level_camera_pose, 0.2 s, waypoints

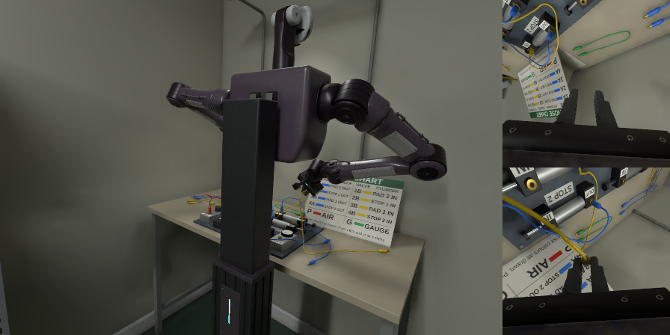R 263 296 1150, -2 63 78, -60 -63 50, 12. L 63 211 1373, 70 71 8, -10 -1 99, 24. Base. Camera 1339, 1 16 99, 100 -4 0
R566574538498563578440437550012 L516553593570571508490499599024 B500500500

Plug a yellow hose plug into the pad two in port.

R556568540474564573442430541000
